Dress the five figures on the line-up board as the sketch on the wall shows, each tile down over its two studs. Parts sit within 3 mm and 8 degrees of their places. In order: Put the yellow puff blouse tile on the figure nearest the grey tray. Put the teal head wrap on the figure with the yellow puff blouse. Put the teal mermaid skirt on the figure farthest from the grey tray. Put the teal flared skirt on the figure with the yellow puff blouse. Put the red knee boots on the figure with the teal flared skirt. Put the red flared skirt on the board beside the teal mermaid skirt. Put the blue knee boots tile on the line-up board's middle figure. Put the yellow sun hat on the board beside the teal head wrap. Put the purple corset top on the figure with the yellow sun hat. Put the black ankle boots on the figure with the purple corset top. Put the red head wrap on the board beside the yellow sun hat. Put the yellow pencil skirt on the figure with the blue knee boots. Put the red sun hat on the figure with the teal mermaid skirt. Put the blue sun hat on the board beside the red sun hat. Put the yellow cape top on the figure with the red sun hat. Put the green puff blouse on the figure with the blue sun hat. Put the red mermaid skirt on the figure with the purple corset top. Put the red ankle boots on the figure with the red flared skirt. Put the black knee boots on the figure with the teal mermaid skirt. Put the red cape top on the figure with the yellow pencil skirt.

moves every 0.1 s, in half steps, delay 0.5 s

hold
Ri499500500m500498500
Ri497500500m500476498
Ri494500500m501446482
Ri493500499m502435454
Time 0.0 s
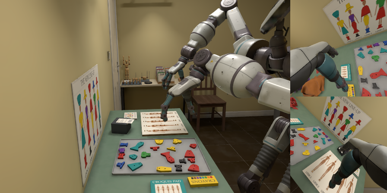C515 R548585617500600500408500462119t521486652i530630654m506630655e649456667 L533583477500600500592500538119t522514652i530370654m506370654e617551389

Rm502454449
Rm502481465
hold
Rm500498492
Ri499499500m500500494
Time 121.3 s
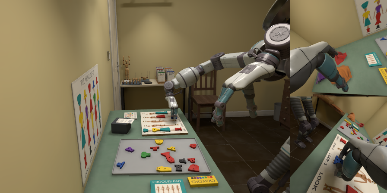C515 R550654645500600496502496400008t524538633i526578635m509555582e644552684 L567562411497600499593503536119t522514652i530370654m506370654e677533343

R502510499
R500508500
R500510500
R500512500
R500514500
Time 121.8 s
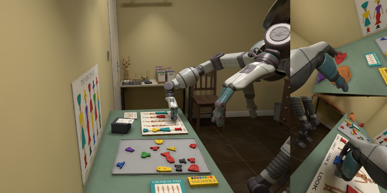C515 R550655644500600496503496400008t524538633i526578635m509555582e643552684 L568562411497600499593503536119t522514652i530370654m506370654e677533343

R500512500
R500508500
hold
hold
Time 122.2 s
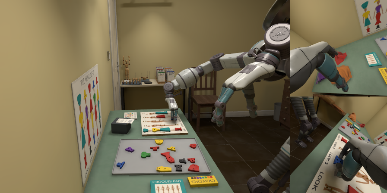C515 R550657644500600496503496400008t524538633i526578635m509555582e643553684 L568562411497600499593503536119t522514652i530370654m506370654e677533343

Rt500501499i500498499
Rt501500500i500499500
Rt500499500i500501500
hold
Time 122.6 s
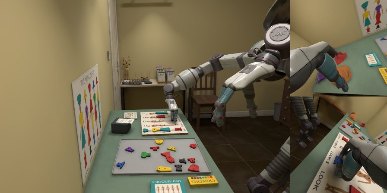C515 R550659644500600496503496400008t524538633i526578635m509555582e642554683 L568562411497600499593503536119t522514652i530370654m506370654e677533343

Rt500499500i500502500
Rt500498500i500502500
Rt500494502i499506500
Rt500494500i499507500m500499505
Rt500495501m500500507
Rt500496500i500501500m500500507
R500496500t500499500i500499500m500500506
R501484502t500502500i500498500
R498470494500504500500t500505499i500496499m500500499
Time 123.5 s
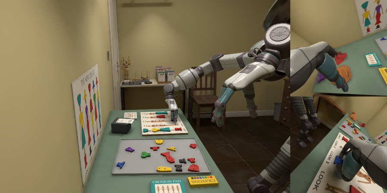C515 R550659644500600496503496400016t524533633i525584635m509555584e642554683 L568562411497600499593503536119t522514652i530370654m506370654e677533343

R496458482500510500500t500507498i501495498m500500496
R494458460500524500500t500499500i500501500m500500501
R493468432500540500500t500497501
R490482408500554500500
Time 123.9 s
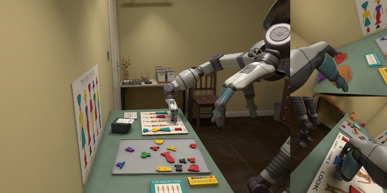C515 R550659644500600496503496400018t524531633i525585635m509555592e642554683 L568562411497600499593503536119t522514652i530370654m506370654e677533343

R489492398500560500500
R488498400500560500500
R489500410499554503500
R490500419499548503500e498492501
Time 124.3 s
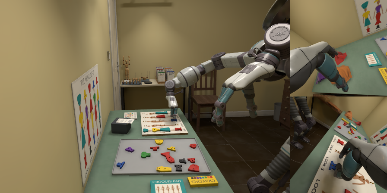C515 R549651639500600497492497400013t524534632i526582634m509554591e646551685 L568562411497600499593503536119t522514652i530370654m506370654e677533343

R491500427499542503500
R491500433499538503500
R493502439499534503500
R493500439501534502500
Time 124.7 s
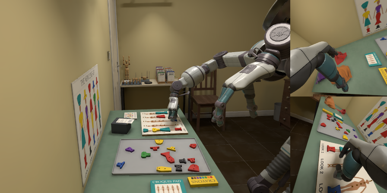C515 R547649618499600498450498413016t524532633i526584635m508555593e650549686 L568562411497600499593503536119t522514652i530370654m506370654e677533343

R493500439500536500500
R492500437500538500500
R492500437501538502500
R491500427501542502500
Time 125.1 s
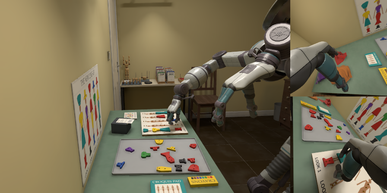C515 R545649606498600498431497428017t524532633i526584635m508555593e648548685 L568562411497600499593503536119t522514652i530370654m506370654e677533343

R487500416501550502500
R485502404501556502500
R484500395503560501500
R485500393503562501500
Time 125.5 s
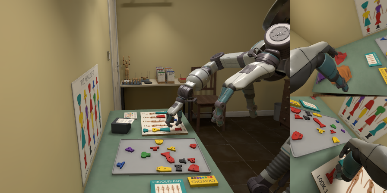C515 R544649592498600498414497450017t524532633i526584635m508555593e642553683 L568562411497600499593503536119t522514652i530370654m506370654e677533343

R486500390503564501500e383594406
R487504392503564501500e379592388
R485504393504564499500e381590370
R486514401504558499500e397586367
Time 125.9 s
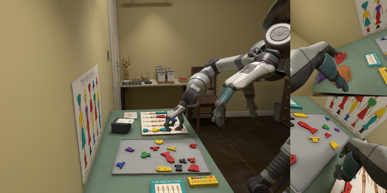C515 R542649577497600498402497479017t524532633i526584635m509555593e632562678 L568561411497600499593503536119t522514652i530370654m506370654e677533343

R490524412504550499500e422574377
R495534438504534499500
R497532467502518499500
R500528489502508499500
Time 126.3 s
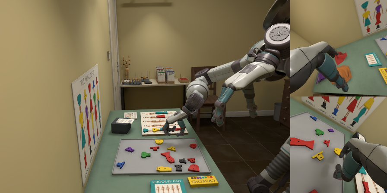C515 R539649555496600499403497522017t524532633i526584635m509555593e611580661 L568562411497600499593503536119t522514652i530370654m506370654e677533343

R502518499
R500508500
hold
R500502500
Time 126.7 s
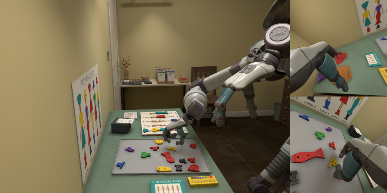C515 R536654540497600501414497551017t524532633i526584635m508555593e595594638 L567562410497600499593503536119t522514652i530370654m506370654e677532343

hold
hold
hold
R498506501
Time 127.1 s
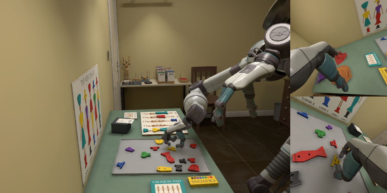C515 R537657540498600501415497552017t524532633i526584635m508555593e595597635 L568562411497600499593503536119t522514652i530370654m506370654e677532343

R496514499500498500500
R497518499
R498516501
R500512500
R500512500t500502500i500499500
R500510500t500501500
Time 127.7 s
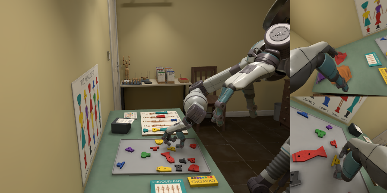C515 R536657540498600501415497552017t524532633i526584635m509555593e595597635 L568562411497600499593503536119t522514652i530370654m506370654e677532343

R500510500t500503499i500497499m500500498
Rt501505499i501495499m500499496
Rt501506499i501495499
Rm500500496
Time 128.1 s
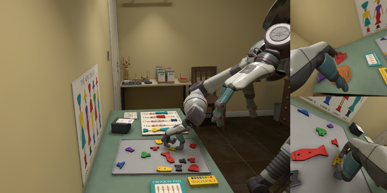C515 R536661540498600501414497552017t524532633i526584635m508555593e595599635 L568562411497600499593503536119t522514652i530370654m506370654e677532343

Rt500504499i500497499m500500496
Rm500500496
Ri500496500m500500496
Rt500503500m500500496
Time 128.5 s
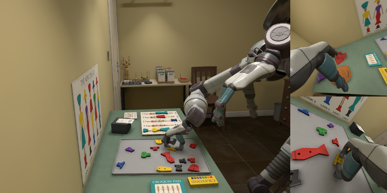C515 R536662539497600501414497551012t524535632i526581634m509554591e596599635 L568562411497600499593503536119t522514652i530370654m506370654e677532343

Rt500504500m500500496
Ri500496499m500500497
Rt500505499m500501498
hold
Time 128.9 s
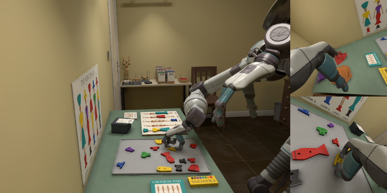C515 R536662539497600501414497551008t525538631i526579633m509554585e596599635 L568562411497600499593503536119t522514652i530370654m506370654e677532343

R503504501
Ri501495499m500501499
hold
R500496500e494494500
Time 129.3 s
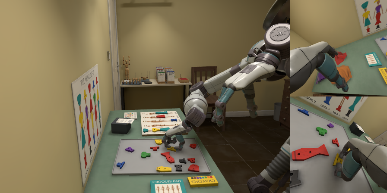C515 R536662539497600501414497552007t524539632i526579634m509555580e596599635 L568562411497600499593503536119t522514652i530370654m506370654e677532343

R500486500e492490501
R498470505500498500500e493482509
R494456513500490500500e499472522
R484452531500476500500e511454549
R473458554500460500500e530434578
R462468573500448500500e548422598
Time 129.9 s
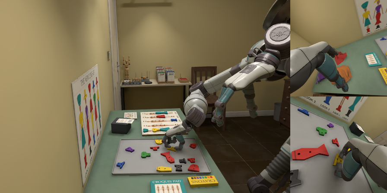C515 R536661539498600501414497552008t524539632i526579634m509556579e595599635 L568562411497600499593503536119t522514652i530370654m506370654e677532343

R459480582497442499500e562422603
R458490585497438499500e569426597
R458496585497436499500e568428584
R458498583498436501500e563432569
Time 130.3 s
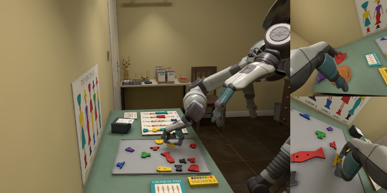C515 R535654542497600501411497545008t524539632i527579635m509556579e595593640 L568562410497600499593503536119t522514652i530370654m506370654e677532343

R456500584496438501500e554436557
R459502582496440499500
R462500577496446499500
R463498568496450499500
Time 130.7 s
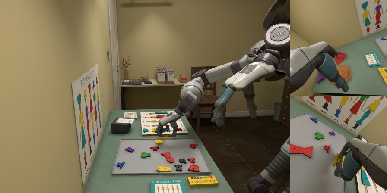C515 R526649559497600501400497503008t524539632i527579635m509556579e608575662 L568562411497600499593503536119t522514652i530370654m506370654e677533343

R467500563498454501500e500452511
R468498558498458501500e491458503
R471498555498462501500
R470500553497462499500
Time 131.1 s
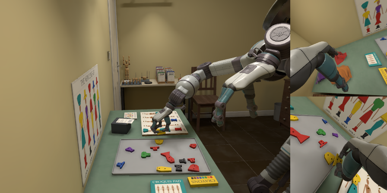C515 R519650573497600500406497466008t524539632i527579635m509556579e615566669 L568562411497600499593503536119t522514652i530370654m506370654e677532343

R472502552499460498500t502505499i501494498e493522492
R470500553500458500500e493542487
R468500560500452500500e484544480
R462500571500446500500
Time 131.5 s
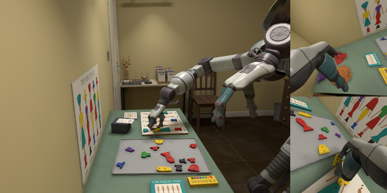C515 R512649585497600498422497438008t524539632i527579635m509556579e616557672 L568562411497600499593503536119t522514652i530370654m506370654e677532343

R457500577500442500500
R457502577502440499500
R460508572502444499500
R465514563502450499500
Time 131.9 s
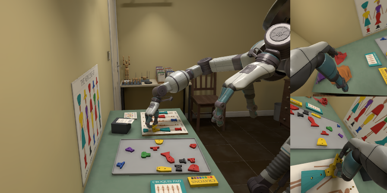C515 R506649596498600497441496419008t525538633i527578635m509556579e615560671 L568562411497600499593503536119t522514652i530370654m506370654e677532343

R478524544501464497500
R487526524504480499500
R494522508
R499514503e492496494
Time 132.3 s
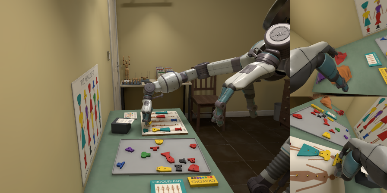C515 R499649611498600496476496403008t525538633i527578635m509556579e607567663 L568562411497600499593503536119t522514652i530370654m506370654e677532343

hold
hold
hold
R500506500500498500500
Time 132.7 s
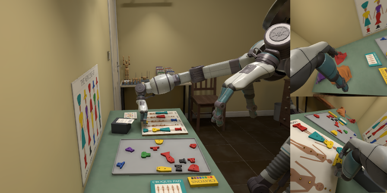C515 R494653620500600494502494400008t525538633i527578635m509556579e595571653 L567562411497600499593503536119t522514652i530370654m506370654e677532343

R503510501500496500500
R503512501
R500510500
R500510500t500506497i500495498
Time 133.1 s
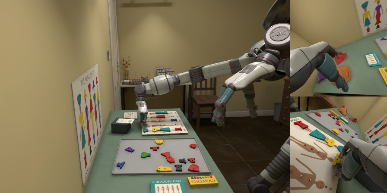C515 R494655620500600496502496400008t525538633i527578635m509556579e594571652 L568562411497600499593503536119t522514652i530370654m506370654e677532343

R500512500
R501512502
R501514502
R501510502
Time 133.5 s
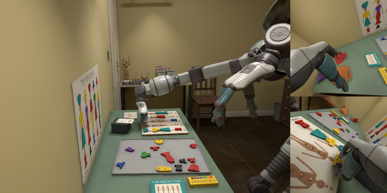C515 R494657620500600496504496400008t525538633i527578635m509556579e594572651 L568562411497600499593503536119t522514652i530370654m506370654e677532343

hold
hold
Rt500503499i500497499
Rt501500500i500499500
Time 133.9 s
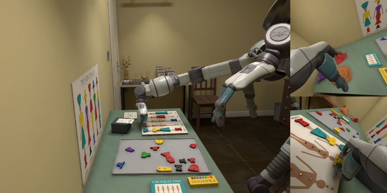C515 R494659620500600496504496400008t525539633i526578635m509556579e593572650 L568562410497600499593503536119t522514652i530370654m506370654e677532343

Rt500499500i500501500
Rt500499500
Rt500499500i500501500
Rt500498500i500501500
Rt500495501i499503500
Ri499503501
Rt500496501i499503501
Rt500496501i499503501
R500498500
R500488500
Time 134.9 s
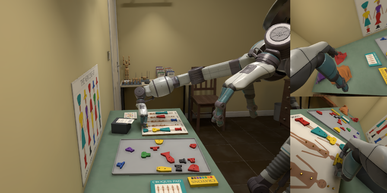C515 R494660620500600496504496400010t524537631i526580634m509556579e593573650 L568562411497600499593503536119t522514652i530370654m506370654e677532343

R498472494
R495458487500502500500t500500501i500499501m500498514
R492456465500508500500t500503500i500497499m500498511
R487464434500516500500t500500501i500499500m500500511e504482511
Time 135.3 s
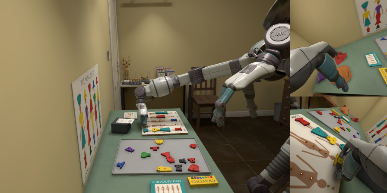C515 R494660621500600496504496400014t524534632i526582634m509556579e593573650 L568562411497600499593503536119t522514652i530370654m506370654e677532343

R480476407500524500500e500486506
R476486396500528500500e496494499
R476496392498528501500e491502493
R475500390498528501500e487502488
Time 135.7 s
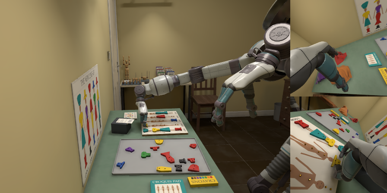C515 R493654619500600497503497400016t524532633i525584635m509554587e595570652 L568562411497600499593503536119t522514652i530370654m506370654e677532343

R475500388498530501500e483500483
R475502388499530503500e477502478
R475500388499530503500e476498475
R477502387501528502500e470496470
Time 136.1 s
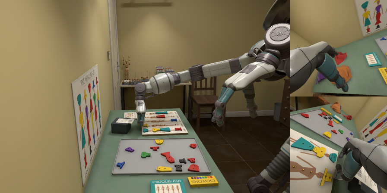C515 R490649604500600497489497401016t524532634i526583635m509554593e594568653 L568562411497600499593503536119t522514652i530370654m506370654e677532343

R475500388501528502500e466492465
R475502388499528503500e462490460
R474502391499530503500
R475504388499530503500
